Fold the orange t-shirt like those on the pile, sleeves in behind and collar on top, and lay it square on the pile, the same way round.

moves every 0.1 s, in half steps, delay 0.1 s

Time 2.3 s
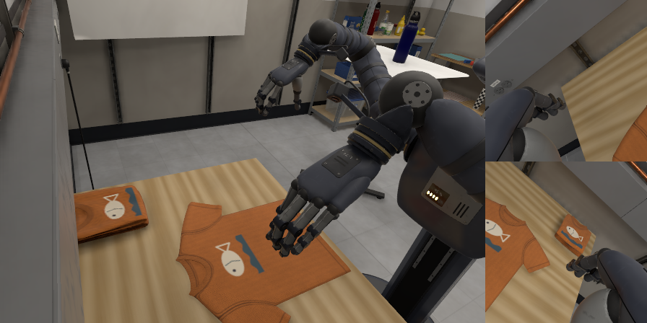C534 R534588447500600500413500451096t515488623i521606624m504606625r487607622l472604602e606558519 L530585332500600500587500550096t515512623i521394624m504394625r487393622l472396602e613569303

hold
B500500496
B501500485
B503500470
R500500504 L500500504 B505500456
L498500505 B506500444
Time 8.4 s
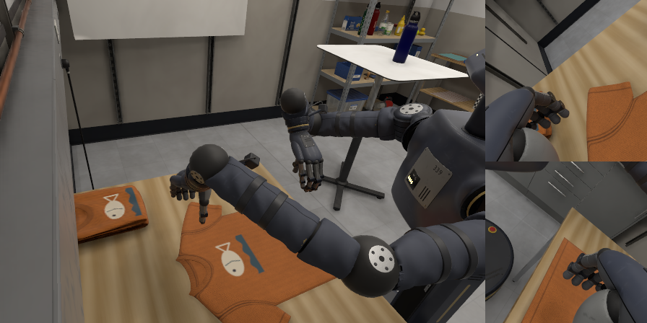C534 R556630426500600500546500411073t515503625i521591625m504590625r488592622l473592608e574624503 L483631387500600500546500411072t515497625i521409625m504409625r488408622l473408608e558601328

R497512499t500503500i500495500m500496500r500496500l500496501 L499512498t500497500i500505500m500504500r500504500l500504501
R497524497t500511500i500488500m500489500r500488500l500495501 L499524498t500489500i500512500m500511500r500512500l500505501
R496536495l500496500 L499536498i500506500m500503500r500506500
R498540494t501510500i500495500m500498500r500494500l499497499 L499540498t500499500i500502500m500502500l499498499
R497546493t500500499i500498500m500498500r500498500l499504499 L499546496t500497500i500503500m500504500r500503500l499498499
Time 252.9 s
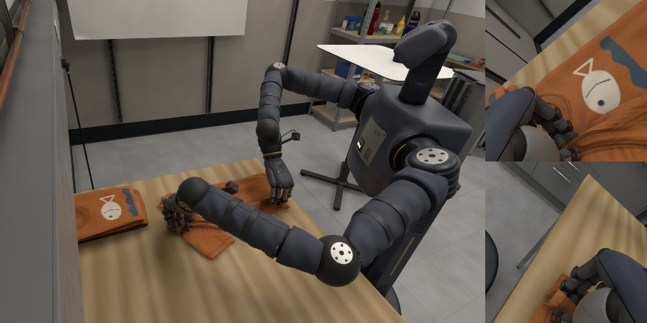C534 R543659435500600500546500411007t515533625i521556626m504554625r487549622l472562609e539591530 L475659400500600500546500411004t515466625i521446626m504447626r488451622l472446609e554619344

Rt500506500i500494500m500494500l501495500 Lt500495499i500506498m500506499
Rt500507500i500493499m500494500l500495500 Lt501488496i500507497m500504498
Rt501512496i500493497m500496498l500492500 Lt503469487i498516493m501509495
Rt503531487i498483493m501491495l500493500 Lt506454476i497523488m502513493
Rt506545475i497475487m502486492 Lt506450471i495525487m502514492
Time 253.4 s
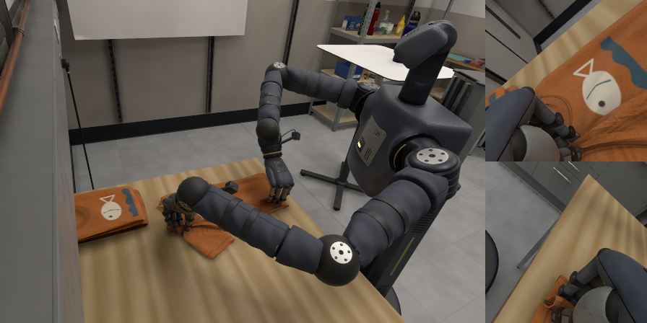C534 R543659435500600500546500411001t515535626i522551626m503550626r487547622l472552609e539591531 L474659400500600500546500411001t516466626i524452625m503449626r488452622l472451609e554619344

Rt507549471i495473486m502485492 Lt506450471i493524487
Li495526486
Lt507450471i496528485m503515492
Ri496473485m502484491
hold
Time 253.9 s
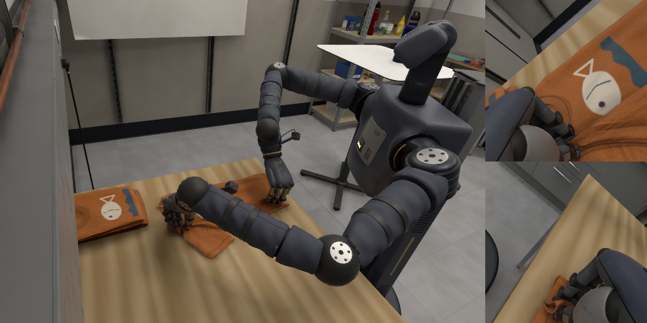C534 R543659435500600500546500411000t514536625i522550626m504550626r487547622l472549609e539591531 L474659400500600500546500411000t515464625i522449626m504449626r488453622l472451609e554619344

hold
hold
R497498503 L499494503501500502500
R498490505502500499500e501488504 L498482505503500501500
R496482506t508548471e503478501 L494472507503500503500
R496476508503500501500e503478503 L495466508505500502500
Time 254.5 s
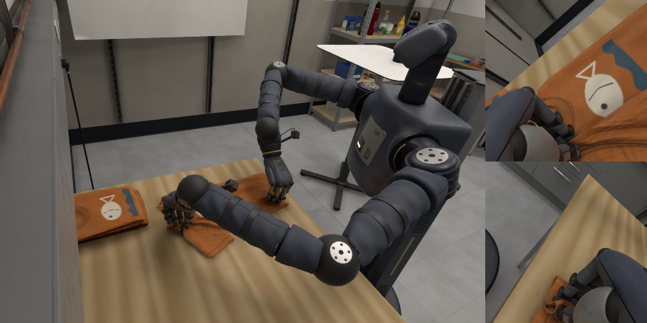C534 R543658436500600500546500411000t514537625i521550626m503550626r487547622l472549609e539590531 L474657401500600501546501411000t515464626i521449626m505449627r488453622l472451609e554618344

R497474510 L496466512
R495470510503500501500 L494462513505500502500
R493472511503500501500 L493462515506500504500
R494470513503500501500 L491460516508500505500
R493470515505500502500 L490460519510500505500
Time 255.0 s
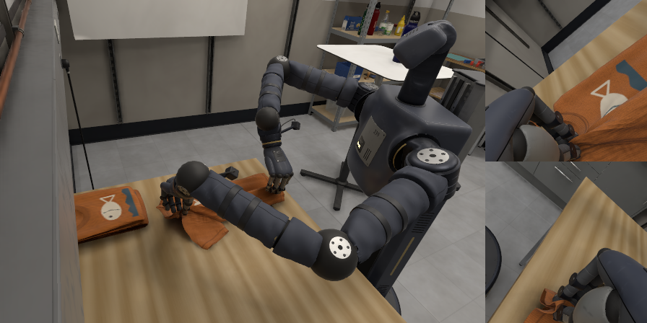C534 R541651438499600502546503411000t514537625i521550626m503550626r487547622l472549609e540586533 L472647404497600506545507411000t515464626i521449626m505449627r488453622l472451609e552616345

R491472516505500502500 L490462519510500505500
R493484511 L494474513
L498492505503500501500m500516491
hold
R502500499
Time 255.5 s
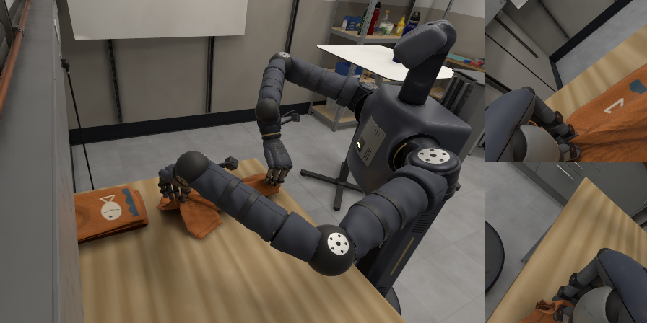C534 R540646441498600505546505411000t514537625i521550626m503550626r487547622l472549609e542583535 L470641408494599512545513412000t515464626i521449626m505449627r488453622l472451609e551615347

hold
hold
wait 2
R495488510503500503500 L495482510505500502500
R490478519506500504500 L489466523508500505500
R486472525506500504500e511472511 L486460531511500507500
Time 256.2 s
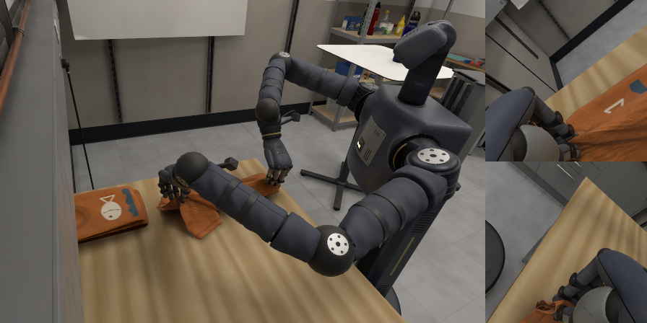C534 R540646442497600506546507411000t514537625i521550626m503550626r487547622l472549609e542582535 L470640408494599513545514412000t515464626i521449626m504449627r488453622l472451609e551615347

R486474526505500502500e511476513 L485462533511500507500e490492514
R486474526507500502500 L484464532513500506500e492490512
R486476526507500502500 L485466533514500508500
R486478526508500504500 L487470533514500508500
R486478526508500505500 L487470533513500506500
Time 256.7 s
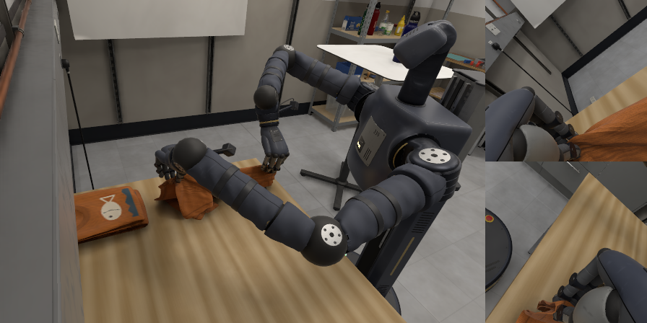C534 R536639449494599511545513412000t514537625i521550626m503550626r487547622l472549609e545576539 L466630417488596524544527414000t515463625i521449626m504449627r488453622l472451609e548613351

R486478526508500505500 L485472533513500506500
R488480524508500504500 L484474532511500507500
R489484523507500502500 L486476531511500507500
R491484521505500502500 L488478526511500507500
R494490513503500503500 L493486515
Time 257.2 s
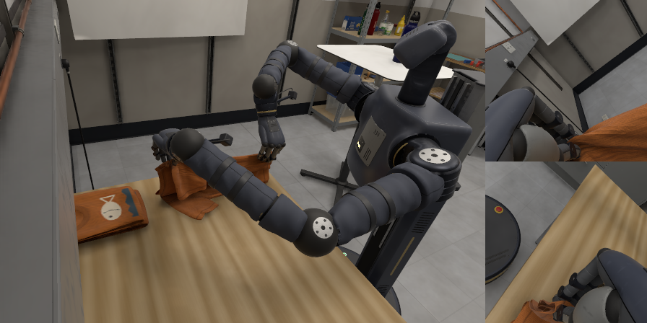C534 R533633456491598518545520413000t514536625i521550626m503550626r487547622l472549609e547573541 L462623426483592534542538418000t515463625i521448626m504449627r488453622l472451609e545613356

hold
R500500500
hold
hold
hold
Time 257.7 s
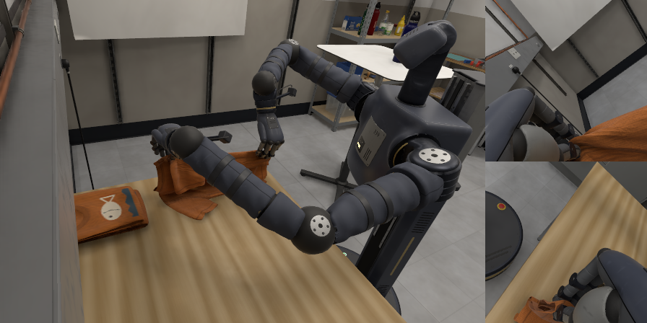C534 R532632458490598520545522413000t514536625i521550626m503550626r487547622l472549609e548572542 L461621428481591537541541419000t515463625i521448626m504449627r488453622l472451609e544613357

hold
hold
hold
hold
hold
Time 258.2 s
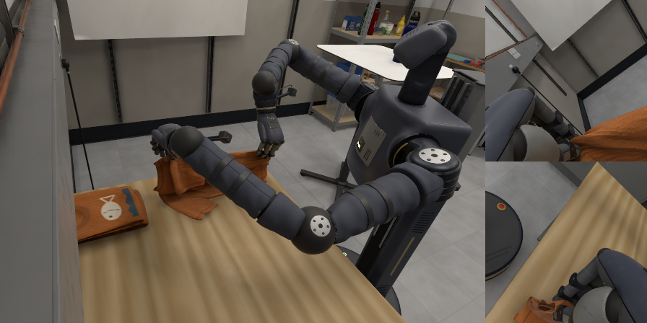C534 R532632458490598520545522413000t514536625i521550626m503550626r487547622l472549609e548572542 L461621428481591537541541419000t515463625i521448626m504449627r488453622l472451609e544613357

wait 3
R493498511503500501500 L492498518503500501500
R489496521505500502500 L485500533505500502500
R488500526505502502500 L484506536508500504500
R493508515505500502500e504494505 L489518521508500505500
R506520487e494494485 L508538480
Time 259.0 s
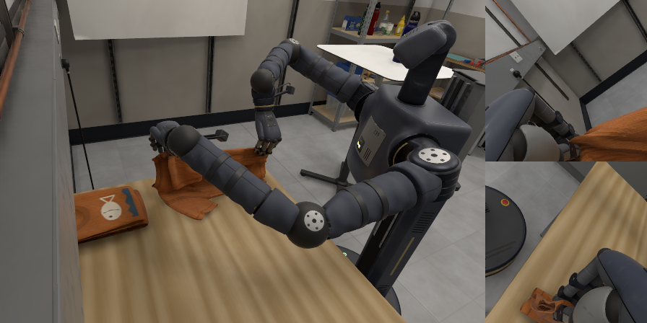C534 R530632462489597522544525414000t514536625i521550626m503550626r487547622l472549609e549572543 L458622434480589540540545420000t515463625i521448626m504449627r488453622l472451609e543614361

R521530458505500502500 L527554436
R530536444505500502500 L538560413
R530534444503500503500 L539554417e553534435
R518522468 L527534452e534516460
L510512486
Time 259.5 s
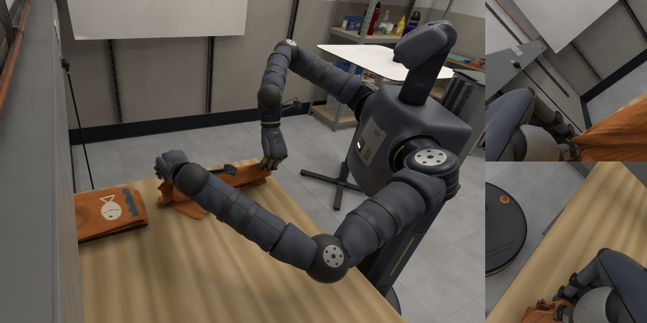C534 R535640451487596526544529415000t514537625i521550626m503550626r487547622l472549609e544571534 L465635418478588542540547421000t515463625i521448626m504449627r488453622l472451609e552624349

R501500502500500500500
hold
hold
hold
hold
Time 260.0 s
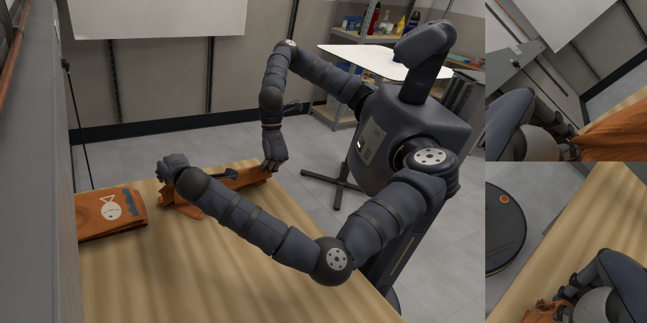C534 R535640451487596526544529415000t514536625i521550626m503550626r487547622l472549609e544571533 L466636417479588542540547421000t515463625i521448626m504449627r488453622l472451609e553624348

R502502499 L501502497
R509514484501500502500 L509518479499500498500
R518526468503500503500 L518534461497500497500
R521532460505500502500 L523544453
R519534461 L524546455495500498500
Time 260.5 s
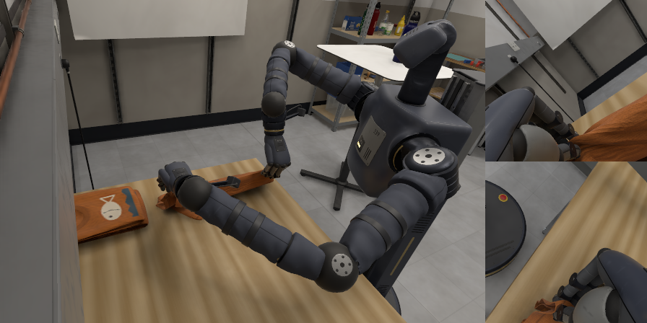C534 R537644446486595528543531415000t514537625i521550626m503550626r487547622l472549609e542571529 L468641412480589540540545420000t515463625i521448626m504449627r488453622l472451609e556625345

R519536465503500501500e488504457 L520544463494500496500
R517536470e490506461 L516540468492500496500
R514532474498500501500e491512471 L515538473492500496500
R511528479495500498500e493516481 L513534478495500498500
R509522484495500498500e495516491 L510528486497500497500
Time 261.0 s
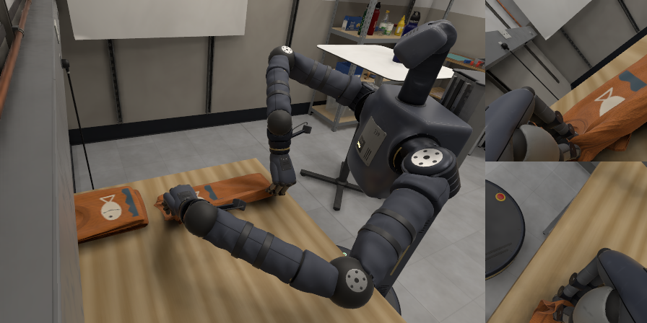C534 R542653438485595529543532416000t514537625i521550626m503550626r487547622l472549609e539574518 L473652403482592535542540418000t515463625i521448626m504449627r488453622l472451609e562629340

R507518489495500498500e496514495 L505520490497500497500
Re497508499 L502512495
L501504497498500501500
R500500500
hold
